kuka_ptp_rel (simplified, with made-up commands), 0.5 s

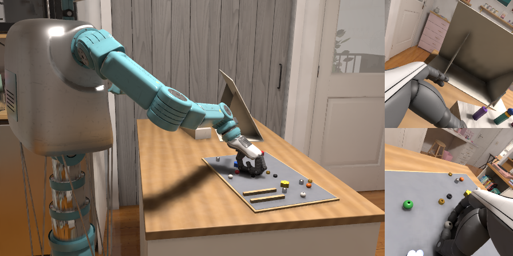R joints 27 62 -42 98 23 -80 113, 451 -494 5, 17 4 -98, 23 -97 0, 7, tips 17 31 106, 18 63 108, 7 43 74. L joints 52 15 2 35 78 -67 -6, 635 193 95, -8 -92 -37, -99 4 12, 96, tips 15 12 123, 21 -106 124, 4 -106 125. Torso joints 382. Base. Camera -360 -1256 463, 57 77 -27, 81 -59 2

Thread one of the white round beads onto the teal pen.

R: GRIP(4.1)
R: SET_thumb({thumb_x 0.2, thumb_y 0.9, thumb_z -0.7})
R: SET_index({index_x 0.8, index_y -3.8, index_z -1.4})
R: SET_middle({middle_x 0.0, middle_y -0.1, middle_z -1.3})
